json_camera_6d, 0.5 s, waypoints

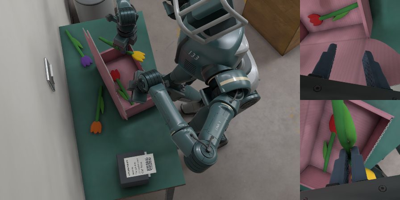R -105 -205 1702, -10 47 88, 46 -76 46, 6. L -67 -27 1579, -33 19 92, -10 97 -23, 44. Base. Camera 1648, -2 -39 -92
{"right": {"position": [-0.105, -0.205, 1.702], "rotation": [-0.884, -0.444, 0.144, 0.457, -0.760, 0.462], "gripper": 0.006}, "left": {"position": [-0.067, -0.027, 1.579], "rotation": [0.937, 0.171, 0.303, -0.101, 0.967, -0.234], "gripper": 0.044}, "base": [0.000, 0.000, 0.000]}

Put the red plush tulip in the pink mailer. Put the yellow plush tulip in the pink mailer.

{"right": {"position": [-0.105, -0.142, 1.694], "rotation": [-0.652, -0.710, 0.267, 0.740, -0.516, 0.432], "gripper": 0.006}, "left": {"position": [-0.069, -0.007, 1.537], "rotation": [0.927, -0.198, 0.319, 0.259, 0.952, -0.164], "gripper": 0.044}, "base": [0.000, 0.000, 0.000]}
